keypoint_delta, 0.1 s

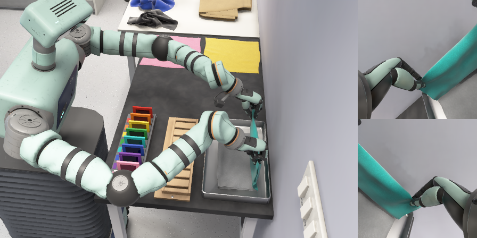R 229 852 701, 23 97 -2, 97 -23 -9, 0, tips 12 33 106, 14 43 105, 6 38 53. L 247 852 895, 24 97 -3, -97 24 10, 0, tips 12 -30 106, 15 -42 105, 6 -37 52. Base. Camera 973, 0 70 72, 100 0 0

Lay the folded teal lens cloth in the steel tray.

R491511500494501501494502501t502516495i503486494m500500500 L491511501490502501499501500t501484495i501512495m500500500 B500500500
